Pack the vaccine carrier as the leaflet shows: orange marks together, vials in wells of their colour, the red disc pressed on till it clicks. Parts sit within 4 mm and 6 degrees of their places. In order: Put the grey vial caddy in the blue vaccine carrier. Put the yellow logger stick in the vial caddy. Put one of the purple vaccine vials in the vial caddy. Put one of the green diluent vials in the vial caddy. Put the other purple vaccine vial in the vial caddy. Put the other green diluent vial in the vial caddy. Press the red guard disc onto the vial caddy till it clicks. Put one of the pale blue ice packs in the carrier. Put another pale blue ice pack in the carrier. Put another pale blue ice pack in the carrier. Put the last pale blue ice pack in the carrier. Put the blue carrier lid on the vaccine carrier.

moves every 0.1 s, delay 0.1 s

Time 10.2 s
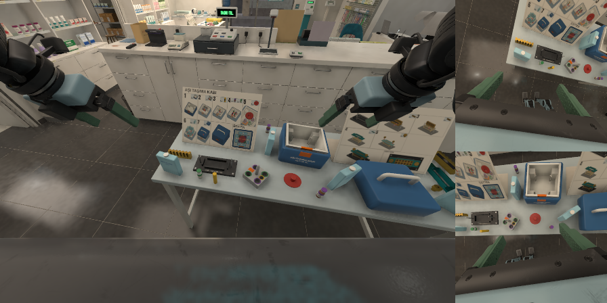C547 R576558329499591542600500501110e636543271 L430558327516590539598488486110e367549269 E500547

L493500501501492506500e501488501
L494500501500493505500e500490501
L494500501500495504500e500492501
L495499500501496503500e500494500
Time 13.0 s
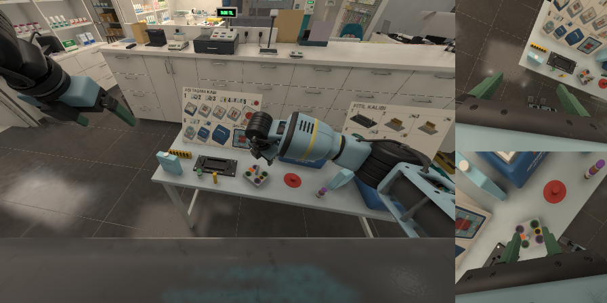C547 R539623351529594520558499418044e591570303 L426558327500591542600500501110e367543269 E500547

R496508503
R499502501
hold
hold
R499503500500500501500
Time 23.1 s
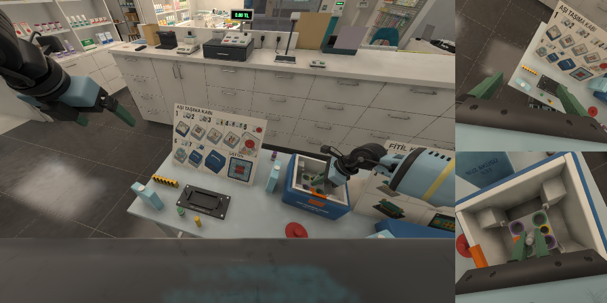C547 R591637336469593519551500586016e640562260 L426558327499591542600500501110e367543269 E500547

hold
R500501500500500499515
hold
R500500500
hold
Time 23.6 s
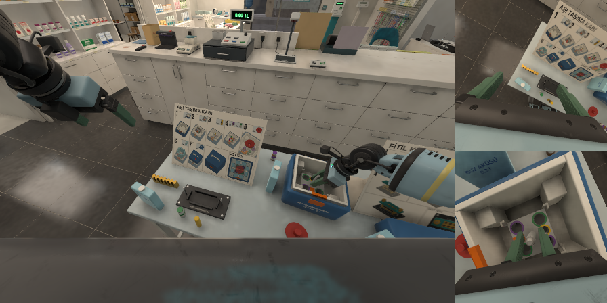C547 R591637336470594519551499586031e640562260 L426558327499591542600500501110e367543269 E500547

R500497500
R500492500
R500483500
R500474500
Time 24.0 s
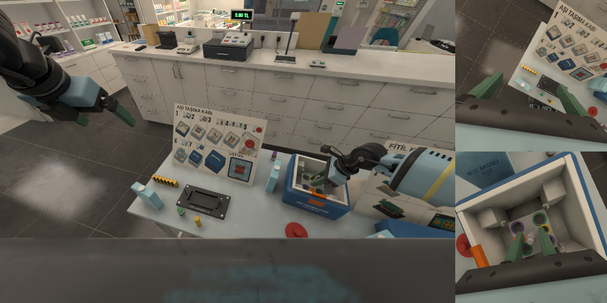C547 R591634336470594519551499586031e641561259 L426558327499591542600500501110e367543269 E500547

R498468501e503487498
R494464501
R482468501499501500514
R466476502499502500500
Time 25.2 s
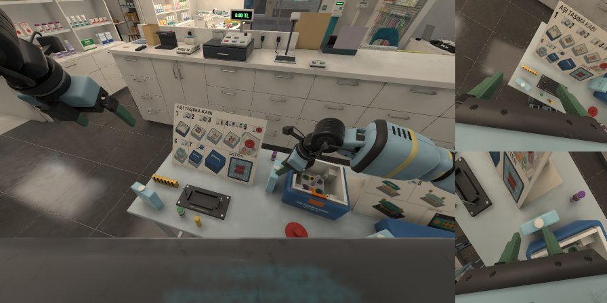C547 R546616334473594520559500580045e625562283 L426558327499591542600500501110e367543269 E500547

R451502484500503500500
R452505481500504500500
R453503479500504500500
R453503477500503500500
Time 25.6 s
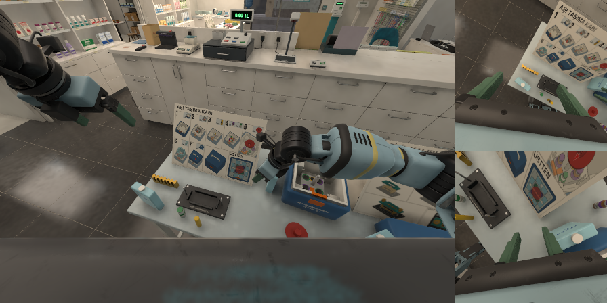C547 R525618327474594522564500577045e611567294 L426558327499591542600500501110e367543269 E500547

R454503476500503500500e461509521
R455503475500504500500e459508519
R456503474500504500500
R456504473500503500500
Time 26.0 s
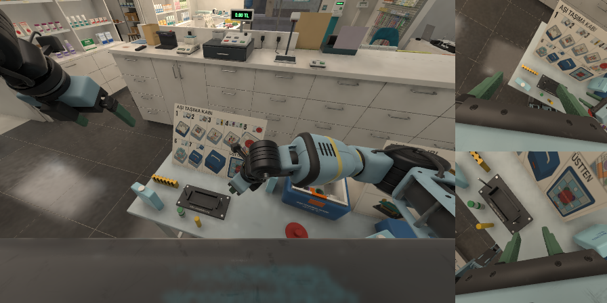C547 R505619316476594523568500573045e593571302 L426558327499591542600500501110e367542269 E500547

R456506473499503500500
R457508473499503500500
R459513475500503500500
R462517477
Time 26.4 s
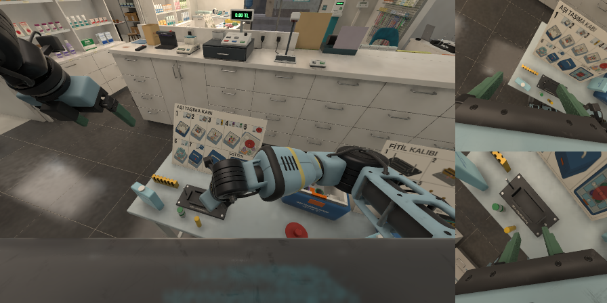C547 R486623304477594523572500570045e571577304 L426558327499591542600500501110e367543269 E500547

R471519482500501500500
R484517490500501500500
R494513495
hold
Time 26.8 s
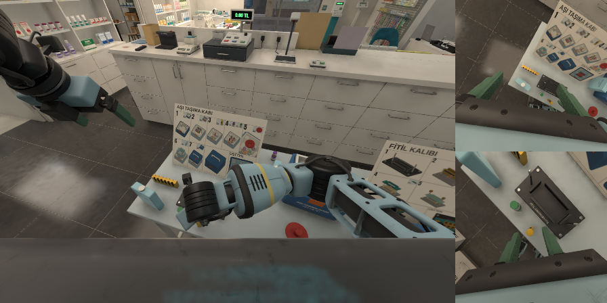C547 R475630298478595524573500568045e562582302 L426558327499591542600500501110e368543269 E500547

hold
hold
R499503500
R498507501
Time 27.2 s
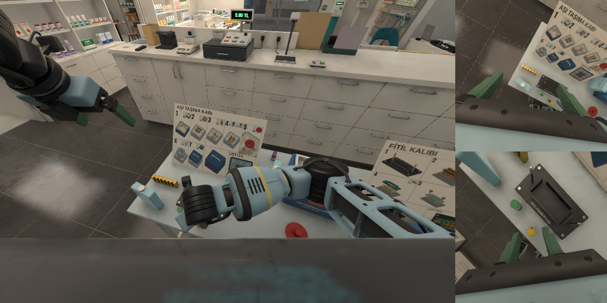C547 R475631297478594524573500568045e562583302 L426558327499591542600500501110e367542269 E500547

R498513501
R498517501501501500500
R499519500
R500519500e501505497
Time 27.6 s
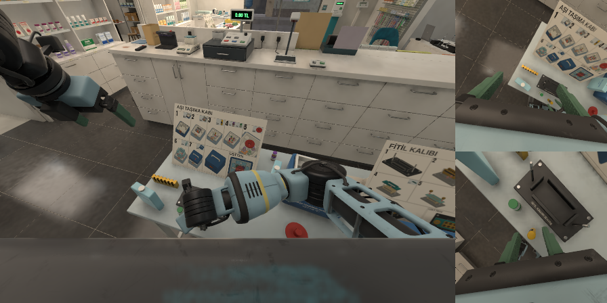C547 R474637298478594525574500568045e561586300 L426558327499591542600500501110e367543269 E500547

R500514500
R500508501
R500504500
hold
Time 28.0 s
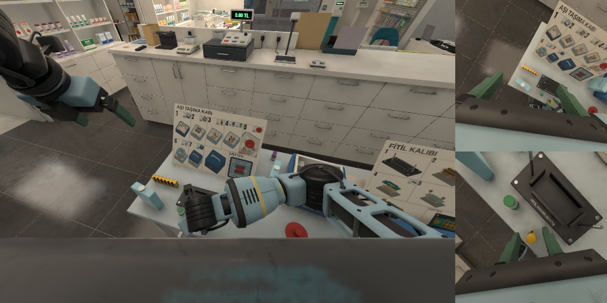C547 R474643298478594525574499568045e561587300 L426558327499591542600500501110e367543269 E500547

hold
R500500500500500500468
hold
hold
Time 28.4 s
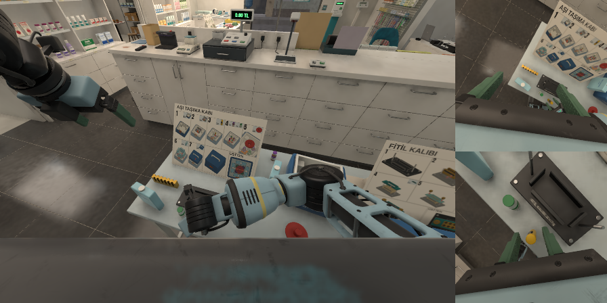C547 R474643298478594525574499568031e561587300 L426558327499591542600500501110e367543269 E500547

hold
hold
hold
R500500500500500500493
R500500500500500500504
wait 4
R500495500
R500488500
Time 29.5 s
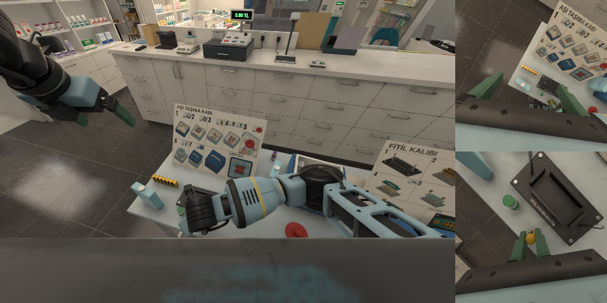C547 R474643298478594525574499568018e561587300 L426558327499591542600500501110e367543269 E500547

R500478501
R502471501
R510467503499502500500
R520466508499505500500
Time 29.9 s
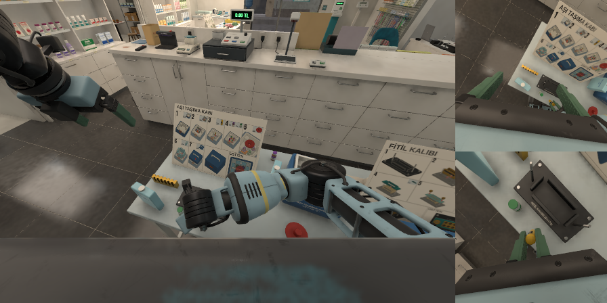C547 R475632298478594525574500567018e563582303 L426558327500591542600500501110e368543269 E500547

R532471513500507500500
R541477516500509500500
R546482518500510500500
R548485518500510499500
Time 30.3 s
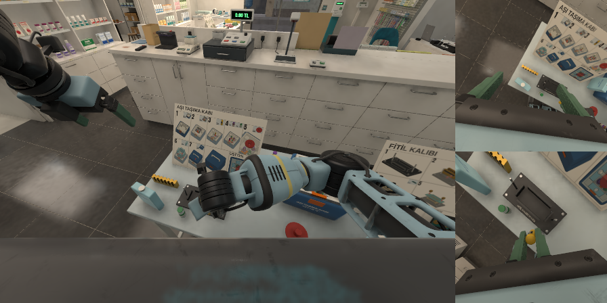C547 R490620304480594527581501558018e578576304 L426558327500591542600500501110e367543269 E500547

R549488518500511499500e544487494
R549490518500511499500
R548491519500512500500
R549492519499512500500
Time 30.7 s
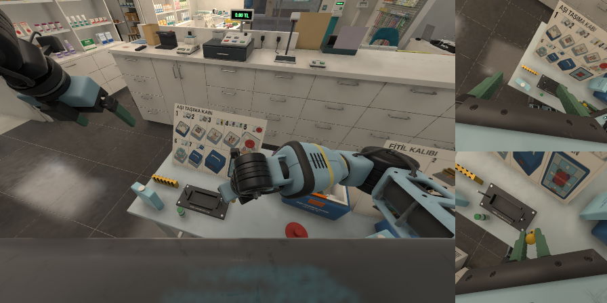C547 R511615312486594530590500544018e598572300 L426558327500591542600500501110e367543269 E500547

R549492519500512500500
R550492518500513499500
R550492518500513499500
R549492519500513500500
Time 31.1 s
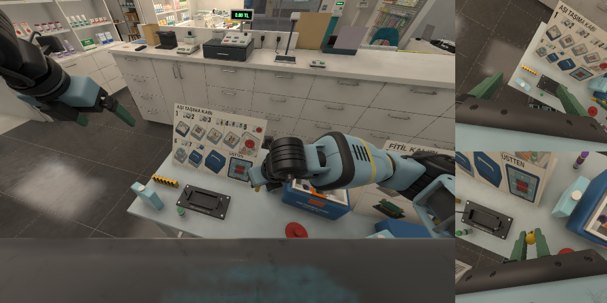C547 R533611320492594532597500526018e616567290 L426558327500591542600500501110e367543269 E500547

R549492519500513500500e531485477
R549492518500512499500
R550492518500512499500
R550493518500512500500
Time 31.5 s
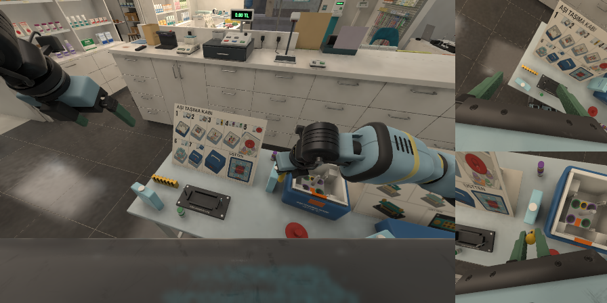C547 R555607329498594533600500507018e628561280 L426558327500591542600500501110e367543269 E500547

R549494518500511500500
R549495518500511499500
R549498518500510499500
R548502518500509500500
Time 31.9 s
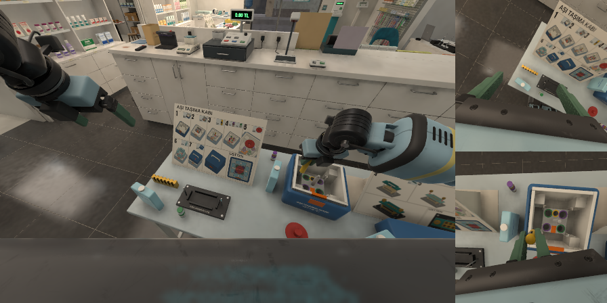C547 R577605337504595532599500490018e636558270 L426558327500591542600500501110e367542269 E500547

R543508515500508500500
R534514512500506500500
R521521508500504500500e502501495
R509525503501503499500
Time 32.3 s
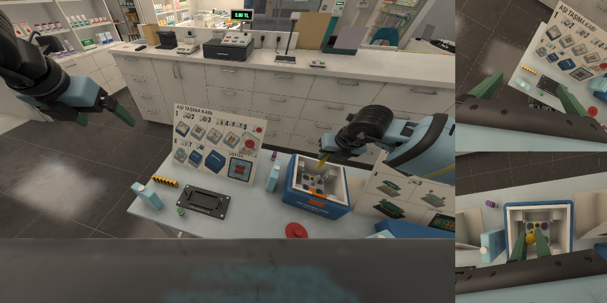C547 R594610343507595531598500479018e638558266 L426558327499591542600500501110e367542269 E500547

R502527501
R500528499500500500500
R500526500
R500525500
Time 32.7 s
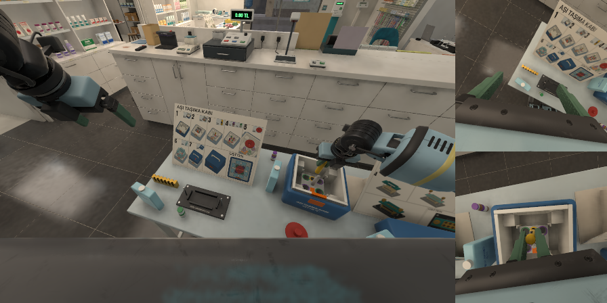C547 R595620344508595532597499478018e638561266 L426558327499591542600500501110e367543269 E500547

R500519500
R499511499
R499505499
hold
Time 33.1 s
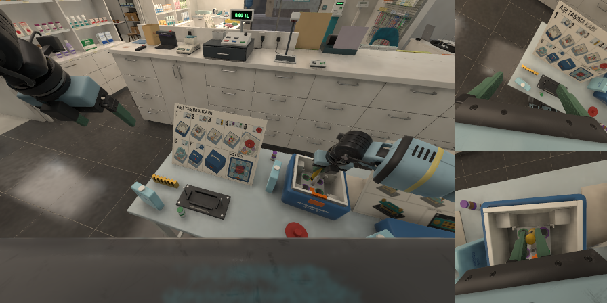C547 R595629344508595532597500478018e637564266 L426558327499591542600500501110e367543269 E500547

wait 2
R501501500
R501502499
R501504499
R500505499
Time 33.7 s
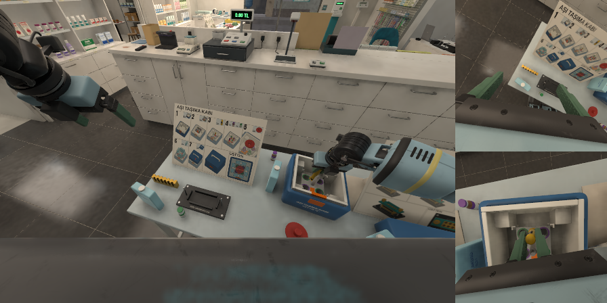C547 R595630343508595532597500478018e637564266 L426558327499591542600500501110e367543269 E500547

R500506499
R500506500
R500506500
R500505500
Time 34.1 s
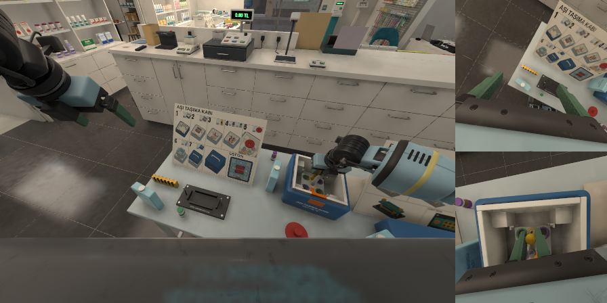C547 R595632343508595532597500478018e637565266 L426558327499591542600500501110e367543269 E500547

R500505500
R500506500
R500506500
R500505500
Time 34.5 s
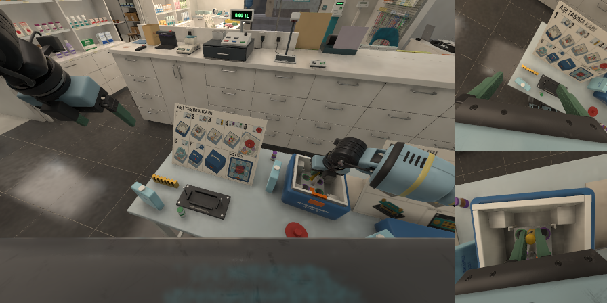C547 R595635343508595532597500478018e637566266 L426558327499591542600500501110e367543269 E500547

R500505500
R500505500
R500504500
hold
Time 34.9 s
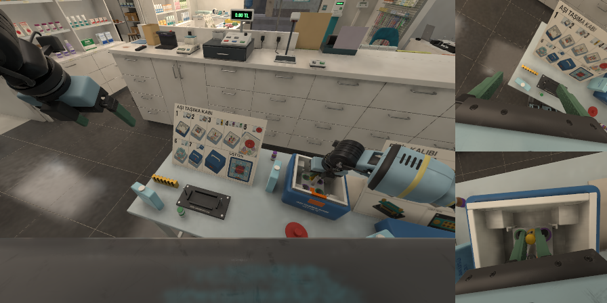C547 R595637343508595532597500478018e636567266 L426558327499591542600500501110e367543269 E500547

hold
hold
R500500500
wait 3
R500500500500500500510
R500500500500500500509
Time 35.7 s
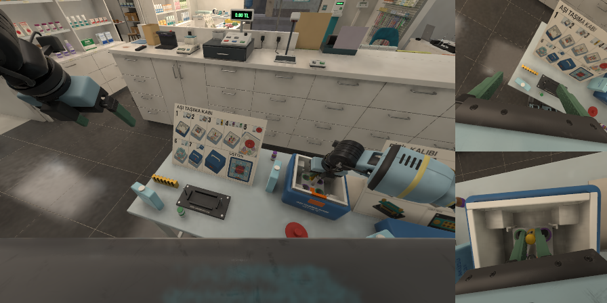C547 R595637343508595532597500478018e636567266 L426558327499591542600500501110e367543269 E500547

hold
hold
R500499500
R500495500
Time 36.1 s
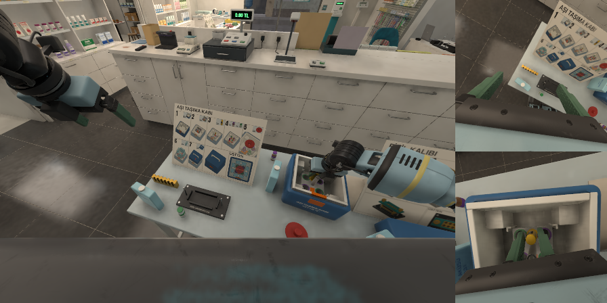C547 R595637343508595532597500478027e636567266 L426558327499591542600500501110e367543269 E500547

R500488500
R500479500
R500471500500499501500
R498467503500498500500
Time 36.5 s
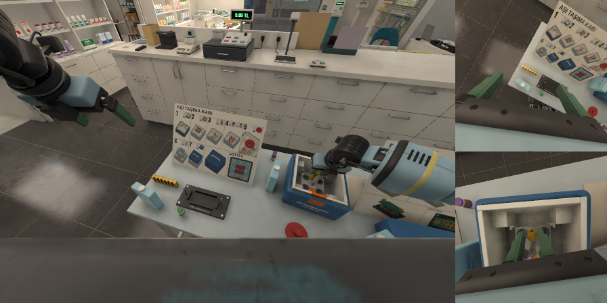C547 R595628343507594532598500478027e638564265 L426558327499591542600500501110e367543269 E500547

R492470509500495500524
R480478521501491500500
R472488531501489500500
R468498536501487500500
